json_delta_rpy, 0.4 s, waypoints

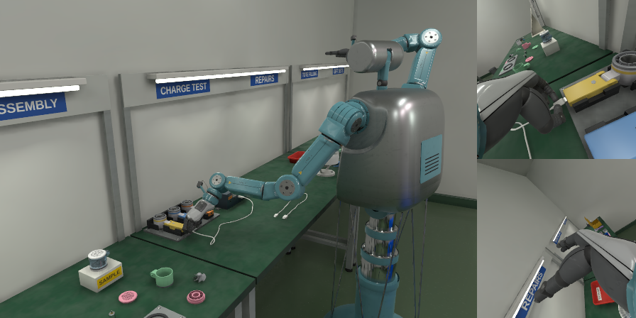R 464 -281 682, 99 15 4, 15 -99 0, 96, tips 15 -12 123, 21 106 124, 4 106 125. L 453 628 23, 30 13 -95, 35 -94 -2, 1, tips 16 -34 106, 18 -57 108, 7 -44 68. Base. Camera -621 1308 656, 73 -63 -26, -66 -75 -2

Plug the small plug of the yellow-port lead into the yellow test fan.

{"right": {"position": {"x": 1.3, "y": 0.3, "z": -0.4}}, "left": {"position": {"x": 6.1, "y": 1.7, "z": 1.8}, "rotation": {"roll": 0.0, "pitch": 0.1, "yaw": 0.3}, "grip": 0.00, "thumb": {"thumb_x": 4.0, "thumb_y": -13.0, "thumb_z": -7.0}, "index": {"index_x": 3.0, "index_y": 12.0, "index_z": -7.0}, "middle": {"middle_x": 0.0, "middle_y": -0.1, "middle_z": 0.2}}, "base": {"forward": 0.1, "left": 0.1, "turn_left": 0.0}}
